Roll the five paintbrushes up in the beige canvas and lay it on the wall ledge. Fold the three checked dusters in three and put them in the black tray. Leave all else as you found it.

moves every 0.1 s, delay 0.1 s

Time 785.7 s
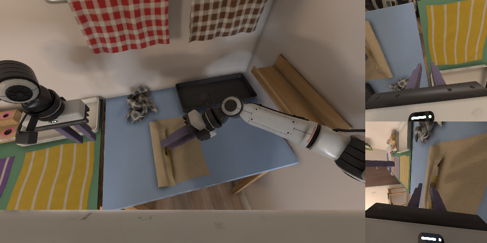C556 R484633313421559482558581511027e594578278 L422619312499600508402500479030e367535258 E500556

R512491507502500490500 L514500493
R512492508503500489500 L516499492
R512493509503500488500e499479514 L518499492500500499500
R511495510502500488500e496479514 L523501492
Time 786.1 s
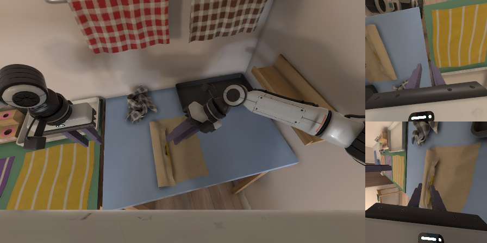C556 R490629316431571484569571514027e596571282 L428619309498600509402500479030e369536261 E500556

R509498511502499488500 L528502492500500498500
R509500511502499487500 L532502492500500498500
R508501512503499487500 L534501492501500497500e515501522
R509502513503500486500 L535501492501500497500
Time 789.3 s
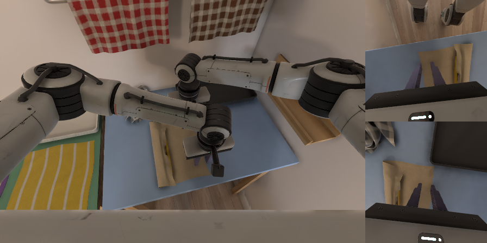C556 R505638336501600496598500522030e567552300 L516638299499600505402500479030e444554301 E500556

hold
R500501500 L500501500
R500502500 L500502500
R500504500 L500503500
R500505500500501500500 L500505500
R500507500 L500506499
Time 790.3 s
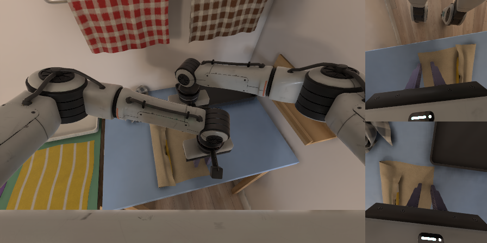C556 R505641336501600496598500521030e566555300 L516641299499600505402500479030e444556301 E500556

R500503500 L500503500
hold
hold
hold
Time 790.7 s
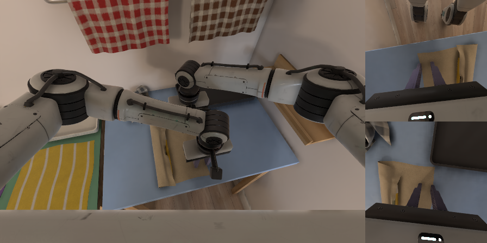C556 R505643336501600496598500521030e565555299 L516643299499600505402500479030e444556301 E500556

hold
R500502500 L500501500
R500503500 L500502500
R500503500 L500502500
R500502500 L500501500
R500503500500500500497 L500502500
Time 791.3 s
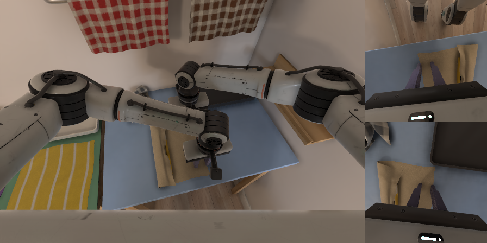C556 R505643336501600496598500521030e565556299 L516643299499600505402500479030e444557301 E500556

R500503500500500500506 L500502500499500500496
L500503500
hold
R501504499
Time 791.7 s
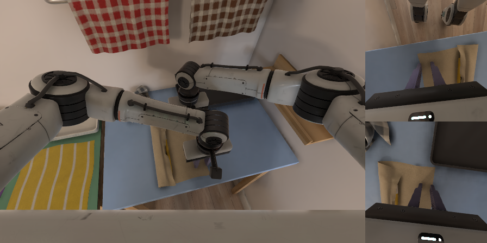C556 R500643336501600497597500523026e560555300 L511643299499600505403500477028e440556299 E500556

L499503500500500500500
hold
R501503500500500500496 L499502500500500500497
hold
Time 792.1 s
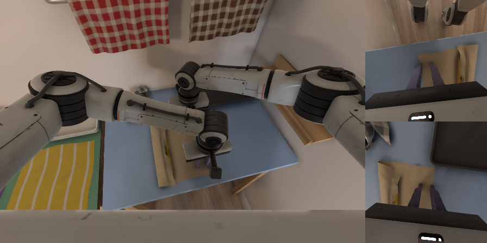C556 R500643336501600497597500523023e561555300 L511643299499600505403500477024e439557299 E500556

L500502500500500500497
hold
R501503500499500500496 L500503500500500500497
hold
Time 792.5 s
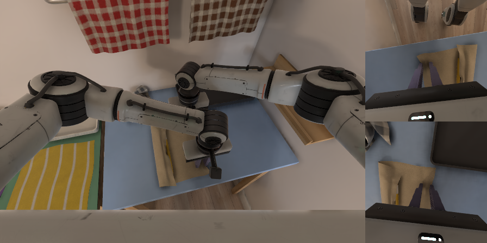C556 R500643336501600497597500523019e561555300 L511643298499600505403500477018e439557299 E500556

hold
R500504499
R500504499500500500497 L500502500500500500497
hold
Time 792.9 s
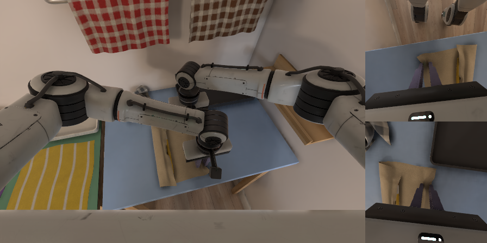C556 R500643336501600497597500523016e561555300 L511643299499600505403500477015e439557299 E500556

R501503500 L499503500
hold
R500503500499500500496 L499503500500500501497
hold
R500504499 L500503500500500500500
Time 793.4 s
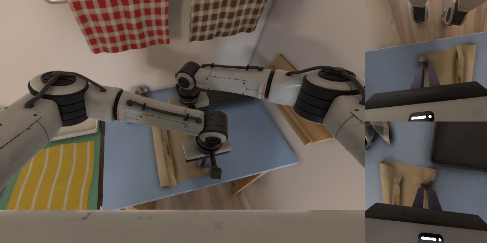C556 R500643336501600497597500523012e561555300 L511643299499600505403500477013e439557299 E500556

R500504499500500500500
R500504499500500500494 L500503500500500500494
R500503500500500500494 L500503500500500500494
R501504500 L499503500500500500495
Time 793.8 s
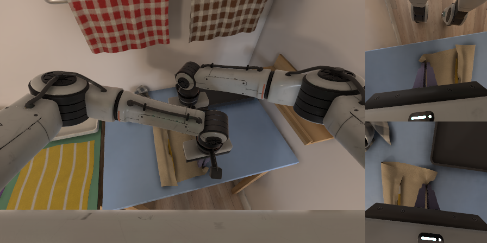C556 R500643336501600497597500523006e561555300 L512643299499600505403500477004e439557299 E500556

hold
hold
R501503500499500500490
hold
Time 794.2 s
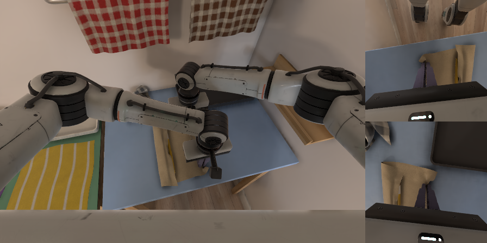C556 R500643336501600498597500523005e561555300 L512643299499600505403501477004e439557299 E500556

R500504500
L499502500
hold
L499503500
R501503500
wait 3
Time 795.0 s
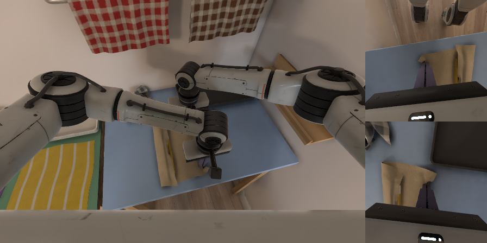C556 R500643336501600497597500523002e561555300 L511643299499600505403501477002e439557299 E500556

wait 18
L500502500
R501501500 L500501500500500501500
R502500500 L500500500
R503499501 L502499500
R504498501 L503498500
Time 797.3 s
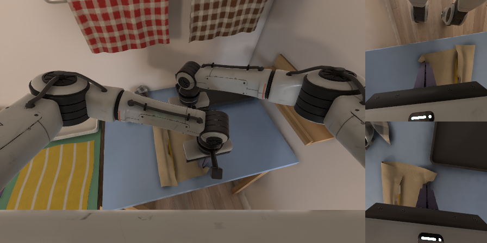C556 R505643336501600497598500521002e566556299 L516643299499600505402500478002e444557300 E500556

R505498501500500499500 L505498501500501500500
R507498502 L506498502
R508499502500500499500 L507499502501500499500
R509499502500500499500 L509499502
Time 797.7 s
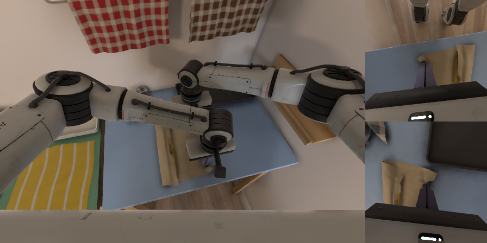C556 R508642337502600497598499521002e567555299 L519642299499600505402500479002e446557300 E500556

R509499503501500498500 L509499502500500498500
R509499503 L509499502500500498500
R509499502500500499500 L509500502
R509499502500500499500 L509499502501500499500
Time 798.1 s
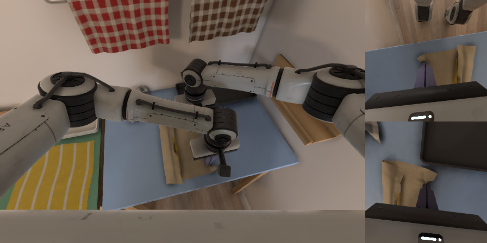C556 R512642338504600497598497521002e569555299 L523642300501600506402502479002e448557300 E500556

R508499502 L508498502501500498500
R506498502500500498500 L506497502
R503495501 L503496501500500499500
R501494500 L501494500500500499500
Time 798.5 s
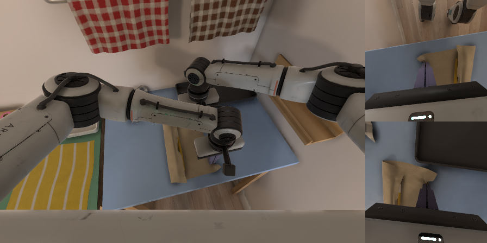C556 R515641338506600497598495521002e571554299 L526641301503600506402504479002e450557300 E500556

R500493500501500499500 L499493500500500499500
R498492500 L498492500500500499500
R497491499500500499500 L497491499
R496491499 L496491499
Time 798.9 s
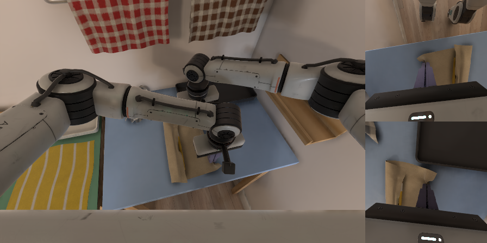C556 R515638338507600498598493521002e571552300 L525638301505600507402506479002e449556300 E500556

R495492499 L494492498
R494492498500500499500 L493492498500500499500
R492491498 L492492498e490492503
R491491498 L491491498
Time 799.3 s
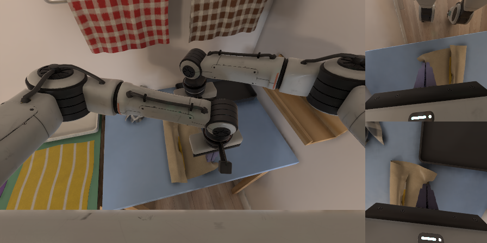C556 R512634338508600498597492521002e570551300 L523634300506600507402507479002e445554301 E500556

R491492498 L491491498
R492492498 L491492498
R491492498500500499500 L491492498500500500500
R491493498 L491493497500500499500
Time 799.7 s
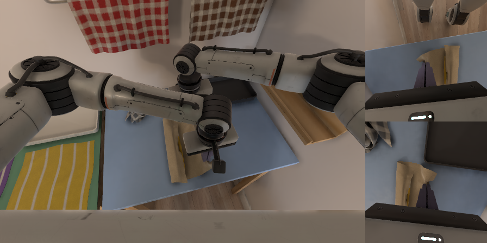C556 R509630337509600498597492521002e567549301 L518630299506600507402507479002e441551302 E500556

R490494498 L490494497
R490495498 L489496497
R490497497501500499500e491495501 L489497497500500500500
R490498497 L489497497
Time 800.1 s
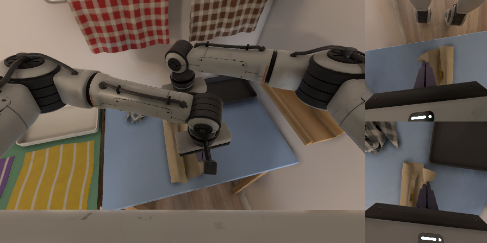C556 R504628336510600498597491521002e563548301 L514627298507600507403508479002e436550303 E500556

R489497498 L488497498500500499500
R489497498 L488498498
R490498498 L489498497
R490499497500500499500 L489499497
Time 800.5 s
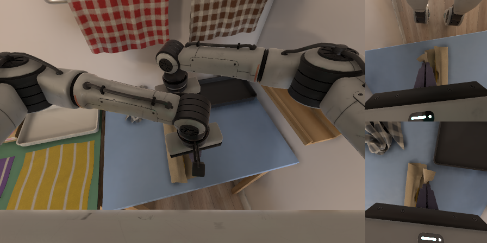C556 R499627335510599499597490521002e559547302 L509626297508599507403509479002e430549302 E500556

R489501497 L489501497
R489502497 L489502497
R490503498 L489503497
R490504498 L489503497
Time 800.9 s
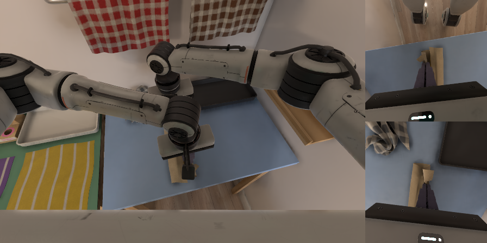C556 R495627334511599499597489521002e554547301 L504627296508599507403509479002e425549302 E500556

R490504498 L489504497
R489503497 L489504498
R490504498 L490504497
R491505498 L490504497e491498498
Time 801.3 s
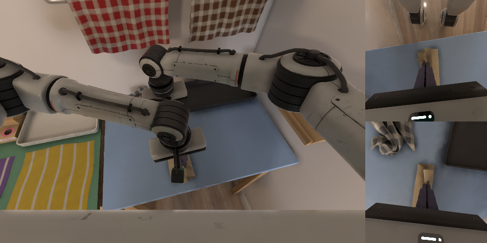C556 R491628333511599499597489521002e550548301 L500628295508599507403509479002e420550300 E500556

R492505498 L491505498
R492505498 L493505499
R494506499 L494506498
R495506499 L494506498
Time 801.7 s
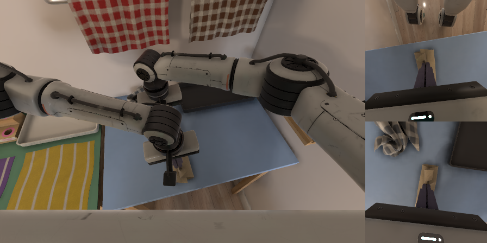C556 R487631332511599499597489521002e546550300 L495631294508599507403509479002e417550299 E500556

R494506498 L494506498
R495506499 L494506498
R496505499 L494506499
R496504499 L495505499
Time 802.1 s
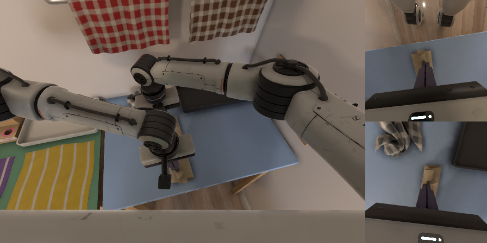C556 R485634331511599498597489521002e543551299 L493633293508599507403509479002e415551298 E500556

R496503500 L497503499
R498502500 L498502500
L499501500
R500501500
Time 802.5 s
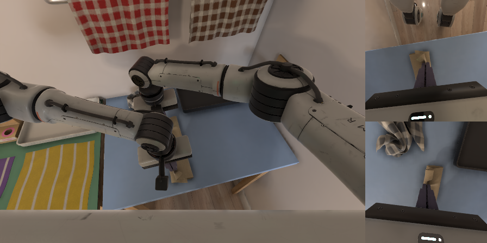C556 R483635331511599499597489521002e541552299 L491635293508599507403509479002e413552298 E500556

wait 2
L500500500
R499500500 L499500500
R498500500 L497500499
R497500499 L496500499
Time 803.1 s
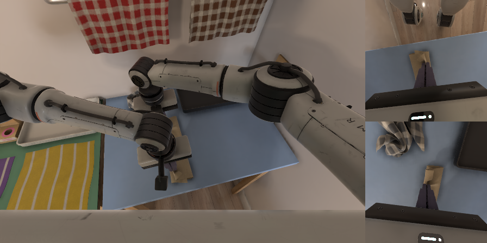C556 R483635331511599499597489521002e541552298 L491635293508599507403509479002e413552298 E500556

R496500499 L495501499
R496500499500500501500 L495501498
R496500499 L494501498
R496501499 L494500498
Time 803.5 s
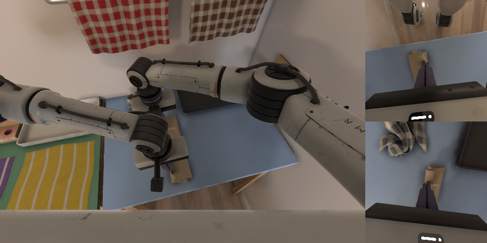C556 R481635331510599499597490521002e540553298 L489635292508599507403509479002e411552297 E500556

R495501499 L495500498
R496500499501500501500 L495501499
R497500499 L494501499
R496500499 L495501498
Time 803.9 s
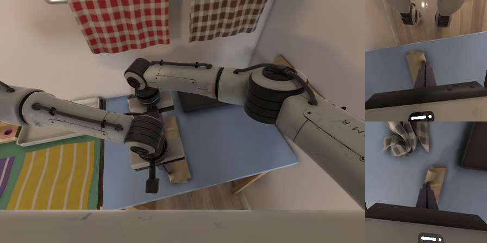C556 R480635330509600499597491521002e539553298 L486635292508599507403509479002e408552296 E500556

R495501499 L495501498
R496501499499500501500 L494501499500500501500
R496501499 L494501499
R496501499 L495501498500500501500
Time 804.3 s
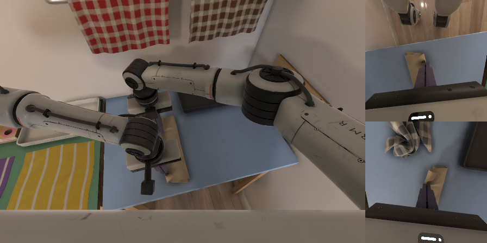C556 R478636330509600498597492521002e538553297 L484636291507599507403509479002e406552295 E500556

R495501499500500501500 L495502498
R495502499 L494502498500500501500
R496502500 L494501498
R496501500500500501500 L494501499499500501500e497496500
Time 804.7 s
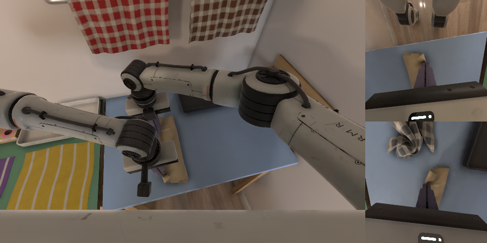C556 R476636329508600498598493521002e536554297 L481636290506600507402507479002e405552294 E500556

R495501499 L495502499
R495501499 L495501499
R496501499 L495501499500500501500
R497501499500500501500 L496501499
